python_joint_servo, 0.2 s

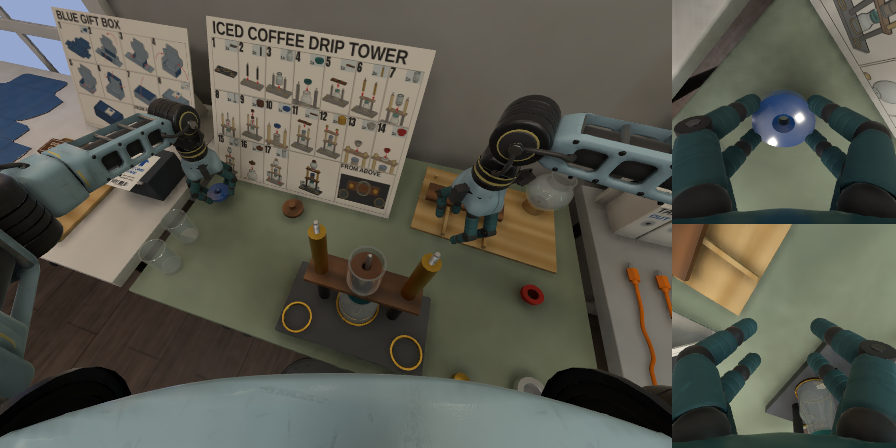R joints 96 66 -102 122 -91 83 41, 402 -239 890, 0 1 -100, -97 -26 0, 46, tips 19 -31 131, 19 31 131, -19 31 131, -19 -31 131. L joints 73 43 -87 65 -98 77 -38, 570 316 785, 0 0 -100, 50 -86 0, 39, tips 19 27 130, 19 -28 131, -19 -29 131, -19 28 131. Torso joints 650. Base. Head 0 58. Camera 123 0 1335, 53 0 -85, 0 -100 0
right.servo_j([1.682, 1.150, -1.780, 2.131, -1.585, 1.451, 0.716])
right.gripper.move(0.046)
right.move_thumb(0.019, -0.031, 0.131)
right.move_index(0.019, 0.031, 0.131)
right.move_middle(-0.019, 0.031, 0.131)
right.move_ring(-0.019, -0.031, 0.131)
left.servo_j([1.279, 0.747, -1.512, 1.127, -1.711, 1.347, -0.655])
left.gripper.move(0.039)
left.move_thumb(0.019, 0.027, 0.130)
left.move_index(0.019, -0.028, 0.131)
left.move_middle(-0.019, -0.029, 0.131)
left.move_ring(-0.019, 0.028, 0.131)
torso.move(0.650)
base.move(0.000, 0.000, 0.000)
head.move(0.001, 1.012)

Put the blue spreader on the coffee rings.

right.servo_j([1.683, 1.151, -1.780, 2.132, -1.586, 1.451, 0.717])
left.servo_j([1.358, 0.831, -1.491, 1.410, -1.703, 1.469, -0.464])
left.gripper.move(0.024)
left.move_thumb(0.018, 0.016, 0.127)
left.move_index(0.019, -0.009, 0.125)
left.move_middle(-0.019, -0.009, 0.125)
left.move_ring(-0.019, 0.010, 0.125)
base.move(0.000, 0.000, -0.001)
head.move(-0.001, 1.010)
